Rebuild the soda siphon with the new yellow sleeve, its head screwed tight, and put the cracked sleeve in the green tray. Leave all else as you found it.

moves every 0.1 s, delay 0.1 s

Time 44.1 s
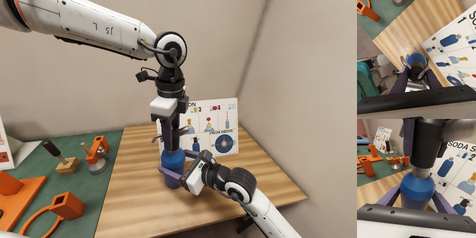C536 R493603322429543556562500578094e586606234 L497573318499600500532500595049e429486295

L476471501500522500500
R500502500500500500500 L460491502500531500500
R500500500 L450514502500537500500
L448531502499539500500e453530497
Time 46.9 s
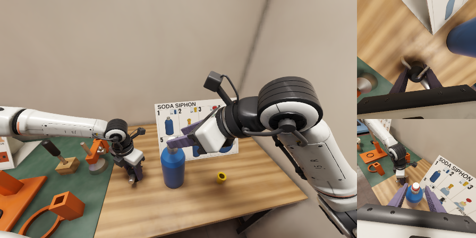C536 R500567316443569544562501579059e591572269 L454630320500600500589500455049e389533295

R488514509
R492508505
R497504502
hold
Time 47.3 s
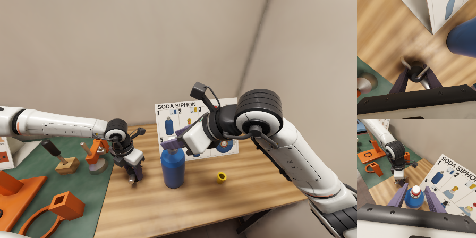C536 R496572319443569544562501579059e588574269 L454630320501600500589499455049e389533295

hold
R500500500500500500460
R500500500500500500460
R500500500500500500460
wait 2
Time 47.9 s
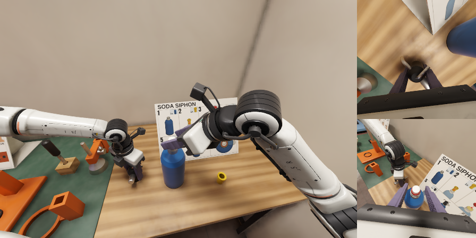C536 R496573320443569544562501579053e588574269 L454630320500600500589499455049e389533295

R500500500500500500460
R500500500500500500490
R500500500500500500490
R500500500500500500490
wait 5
R500488500 L500501500500500500529
R500474500
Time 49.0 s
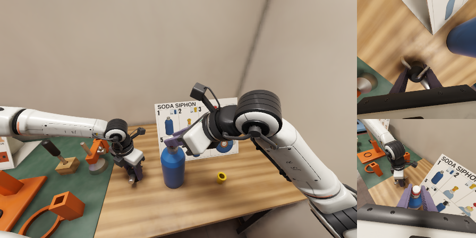C536 R496573319443569544562501579031e588574269 L454630320500600500589499455049e389533295

R500463500
R499457501
R499453500e488468516
R500452500e488468514
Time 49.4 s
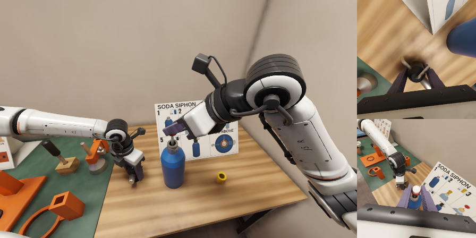C536 R496558320443569544562501579031e585564275 L454631320500600500589500455067e389533295

R500453500
R500453500e498459508 L500497500
R500453500e501454505 L500486500
R500453500 L500473500
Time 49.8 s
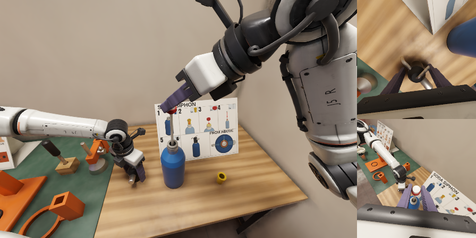C536 R496537319443569544562501579031e581548280 L454631320500600500589500455078e389533295

R501453501501501501500e497457500 L500458500500502500500
R505454504501505500500e503454495 L502447500500507500488
R521461516501514500500 L510443500503519498500
R536470527501522500500e510468490 L520443500507531494480
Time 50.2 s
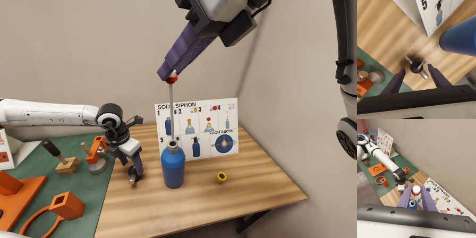C536 R497516320445569546564500577031e581528280 L454613320501600500587499451078e386529291

R543481531500526501500e513475489 L530445499511535489500
R542488529500526500500e514478488 L537448498514533482500
R533493523501521500500e512481489 L542453496515529475500
R522496515501514500500e507487493 L544457495515524470500
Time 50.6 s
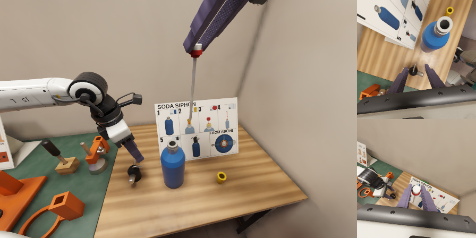C536 R515506334467569564589501545031e587513274 L468586319526596514550499413058e379527282

R511499507500507500500 L543462495513519468500
R503500502500503500500 L539468495510515468500
L531477496507511473500
L522485499504507480500
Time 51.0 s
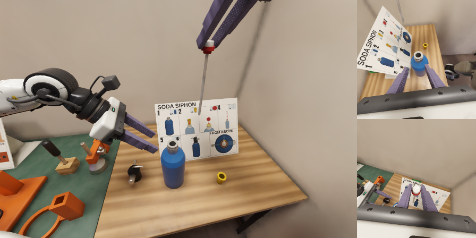C536 R520506337473569567593501536031e588512273 L484572317565574517526500403058e374533273

L512493500502503489500
hold
hold
hold
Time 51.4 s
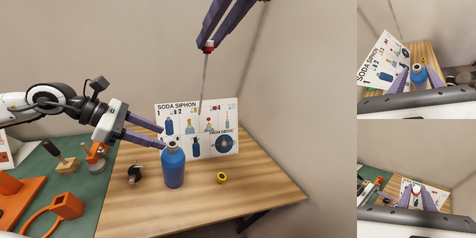C536 R520506337473569568593500536031e588512273 L490568317578560516520500402058e372536270

L509508502
L517515503
L519516503
L516513503500500500500
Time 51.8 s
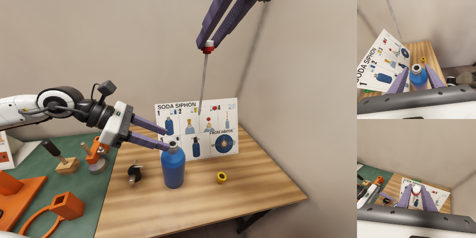C536 R519506337473569568593500536031e588512273 L494571317578560515520500402058e374535274

R500500500 L510508502
L504503501
hold
L500500500
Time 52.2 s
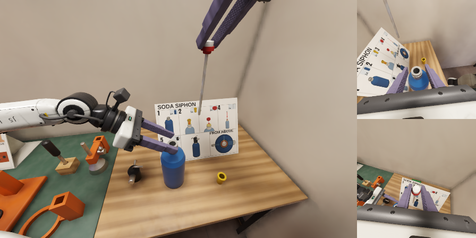C536 R520506337473569567593501536031e588512273 L499575318578560515520500402058e377533279

L500500500500500500460
L500500500500500500460
L500500500500500500460
hold
L500500500500500500460
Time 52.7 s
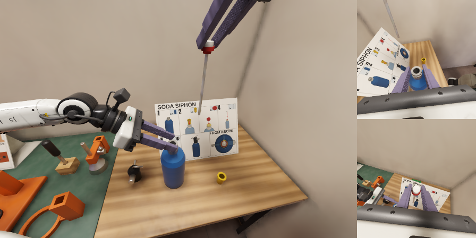C536 R520506337473569567593501536031e588512273 L499575318578560515520500402035e377533279

L500500500500500500490
L500500500500500500490
L501500500500500500490
hold
hold
L500500500
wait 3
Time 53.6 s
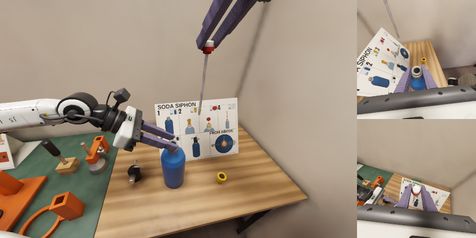C536 R520506337473569567593501536031e588512273 L499575318578560515520500402034e377533279

L500487500
L500473500
L496465501
L489461504500499500500
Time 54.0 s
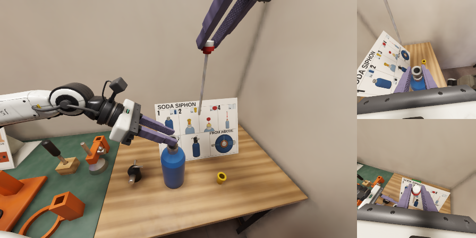C536 R520506337473569567593501536031e588512273 L499567318578560516520500402034e377532279

L475460511500498500500
L463461517500497500500
L457466526500497500500
L457473535500497500500
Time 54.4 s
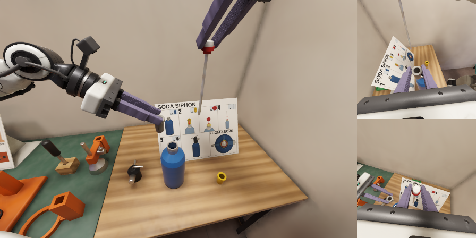C536 R520506337473569567593501536031e588512273 L486550324578560519523500403034e374532274

L461483544500497500500
L465494551500497500500e505492507
L471506556500497501500
L478514558501497501500
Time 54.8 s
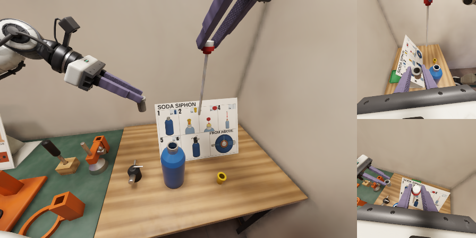C536 R520506337473569568593500536031e588512273 L469544344577560521527499404034e374531273

L485524558500497501500
L491530557500497500500
L497536555501497500500
L502540552501497501500
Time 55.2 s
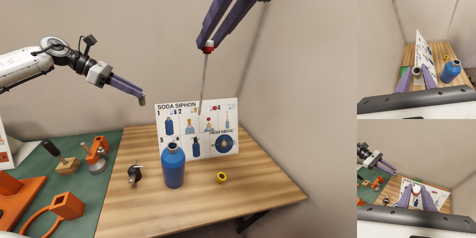C536 R520506337473569568593500536031e588512273 L463554368577560523529499404034e381528284

L508544548501497501500
L513547544501497501500
L518549539e533514530
L523550534501498500500e535516528
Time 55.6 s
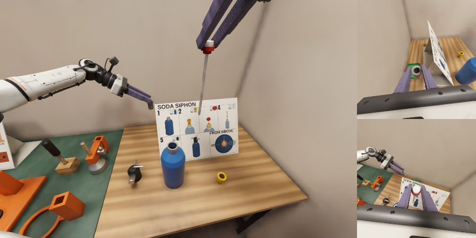C536 R520506337473569568593500536031e588512273 L467572388576560525532499405034e393532298

L528552528
L532552522500498501500
L536550514500498501500
L536546508
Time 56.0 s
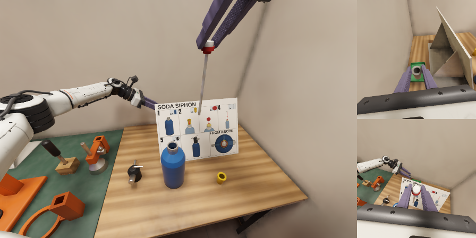C536 R520506337473569567593500536031e588512273 L480594400575560526533499406034e409540309

L530537503
L522526500
L512514500
hold
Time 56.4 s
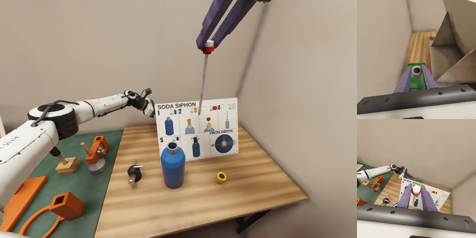C536 R520506337473569567593501536031e588512273 L492607401575560527534500406034e419549313

hold
hold
L498513500
L497525500
L498528500
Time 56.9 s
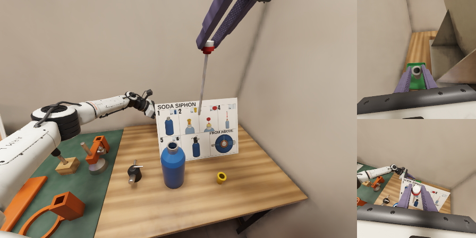C536 R520506337473569568593501536031e588512273 L491610401575561527534500406034e421551313

L499524500
L500515500
L500507500
hold
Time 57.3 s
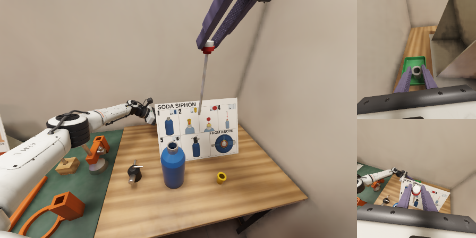C536 R520506337473569567593501536031e588512273 L491620401575560527534500406034e425557313

hold
hold
hold
L501501500
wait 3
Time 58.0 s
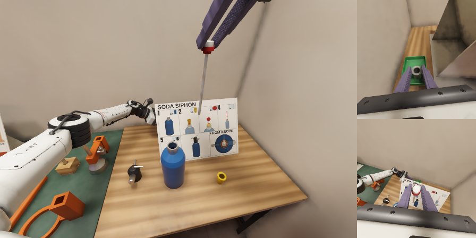C536 R520506337473569567593501536031e588512273 L491620401575560527534500406034e426557313

L500501500500500500524
hold
hold
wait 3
L498493499
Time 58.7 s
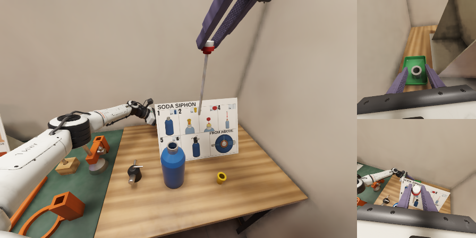C536 R520506337473569567593501536031e588512273 L491621401575560527534500406058e425557313

L494480498
L488465500500499500500
L484453502500497501500
L482446503499495502500e474462494
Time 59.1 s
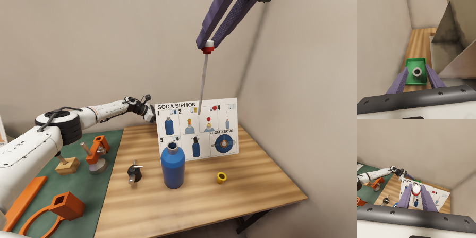C536 R520506337473569567593501536031e588512273 L488612401575560528535500406058e419552312

L483442503499494502500e478461494
L485439500499495502500e482463492
L488439494499495502500e482462489
L494441486499495502500
